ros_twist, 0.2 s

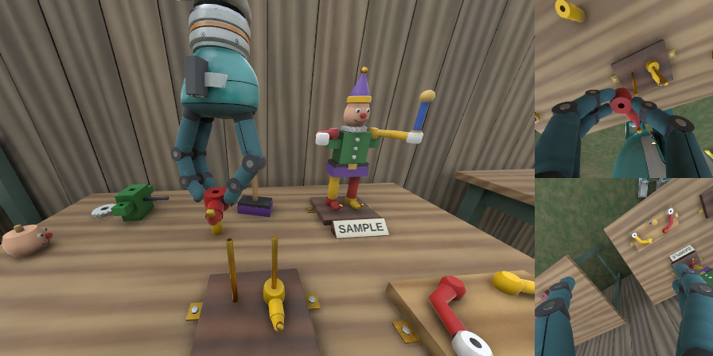R 517 -339 1222, 0 0 -100, 0 100 0, 126, tips 0 -75 146, 12 74 147, -12 74 147. L 348 178 962, -16 0 -99, 2 -100 -1, 21, tips 0 18 146, 12 -19 146, -12 -22 146. Base. Head 25 22. Camera 192 39 1060, 84 39 -38, 42 -91 0

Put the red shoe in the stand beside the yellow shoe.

right_twist: {linear: {x: 0.000, y: 0.000, z: 0.000}, angular: {x: 0.00, y: 0.00, z: 0.00}}
right_gripper: {position: 0.126}
right_thumb: {thumb_x: 0.000, thumb_y: 0.000, thumb_z: 0.000}
right_index: {index_x: 0.000, index_y: 0.000, index_z: 0.000}
right_middle: {middle_x: 0.000, middle_y: 0.000, middle_z: 0.000}
left_twist: {linear: {x: -0.077, y: -0.089, z: -0.034}, angular: {x: -0.03, y: -0.03, z: -0.21}}
left_gripper: {position: 0.006}
left_thumb: {thumb_x: 0.000, thumb_y: 0.000, thumb_z: 0.000}
left_index: {index_x: 0.000, index_y: 0.000, index_z: 0.000}
left_middle: {middle_x: 0.000, middle_y: 0.000, middle_z: 0.000}
cmd_vel: {linear: {x: 0.000, y: 0.000}, angular: {z: 0.00}}
head: {pan: 0.00, tilt: 0.00}
